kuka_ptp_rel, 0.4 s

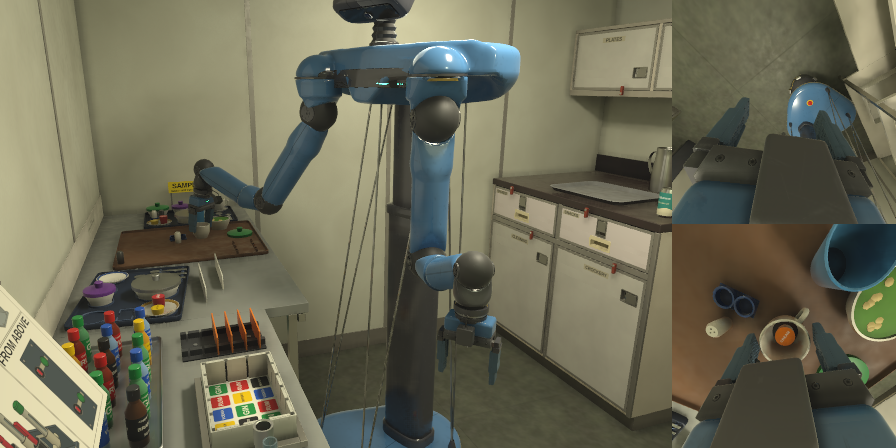R joints 77 30 81 2 -101 -8, 217 -762 928, 7 -16 -98, -93 -37 0, 78. L joints 55 -8 121 0 -113 -35, 246 453 866, 0 0 -100, 34 -94 0, 94. Torso joints 700. Base. Camera 1083 988 1445, -64 -72 -26, -75 67 -1

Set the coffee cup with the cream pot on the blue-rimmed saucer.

R: PTP_REL {A1 0.07, A2 -0.13, A3 0.16, A4 0.03, A5 -0.02, A6 -0.06}
R: GRIP(58.6)
